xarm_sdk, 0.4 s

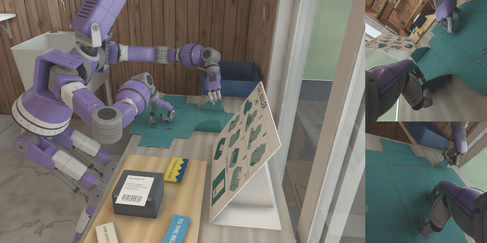R 430 -58 0, -10 -7 -99, 83 55 -12, 30, tips 16 16 107, 16 79 105, 6 44 74, -10 40 66. L 657 88 41, 24 -1 -97, 3 100 0, 10, tips 17 -29 106, 17 -65 108, 6 -43 74, -10 -40 66. Base. Camera 650 -1244 646, -9 88 -47, 99 11 1
right.set_servo_cartesian([430.0, -58.3, 0.3, -173.1, 0.0, 123.3])
right.set_gripper_position(267)
right.move_thumb(16.3, 15.9, 106.9)
right.move_index(16.1, 78.6, 105.3)
right.move_middle(5.9, 43.6, 74.5)
right.move_ring(-10.2, 40.3, 66.2)
left.set_servo_cartesian([657.2, 88.1, 40.8, -179.9, 14.1, 178.2])
left.set_gripper_position(91)
left.move_thumb(17.4, -28.8, 106.4)
left.move_index(17.5, -65.0, 107.8)
left.move_middle(6.2, -43.3, 73.9)
left.move_ring(-10.1, -40.3, 66.2)
base.move(0.0, 0.0, 0.0)

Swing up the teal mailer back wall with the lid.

right.set_servo_cartesian([427.2, -60.1, -7.9, -172.0, 0.0, 123.4])
right.set_gripper_position(265)
right.move_thumb(16.8, 16.2, 106.4)
right.move_index(16.1, 76.9, 109.2)
right.move_middle(5.9, 43.6, 74.6)
right.move_ring(-10.2, 40.3, 66.8)
left.set_servo_cartesian([658.2, 87.1, 38.6, -180.0, 14.0, 178.3])
left.set_gripper_position(48)
left.move_thumb(17.4, -32.8, 106.4)
left.move_index(18.0, -61.0, 107.8)
left.move_middle(6.2, -43.2, 74.0)
left.move_ring(-10.0, -40.3, 66.3)
base.move(-0.1, -0.1, 0.0)
